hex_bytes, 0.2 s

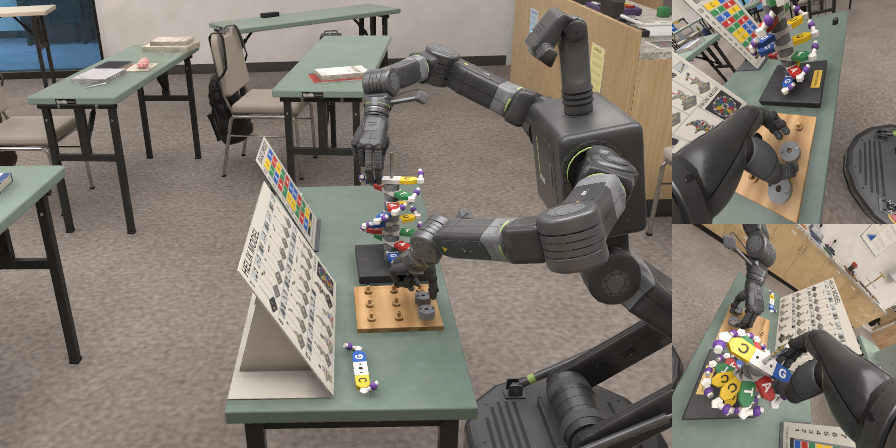R 78 586 1576, 0 100 -3, -30 -2 -95, 24, tips 14 27 124, 24 66 125, 7 66 126, -10 43 56, -22 42 51. L 163 769 1364, 25 95 19, 61 0 -79, 44, tips 15 -17 124, 24 -76 125, 7 -76 125, -10 -41 66, -22 -39 59. Base. Camera 821, -1 41 91, 100 3 0

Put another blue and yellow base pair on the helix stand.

7FC8037E4800800800B878027DA8037FD8168018018148028008008008008008007D97FE86980080080091A7FE7D980080081B800800826800800800800800800800800800800
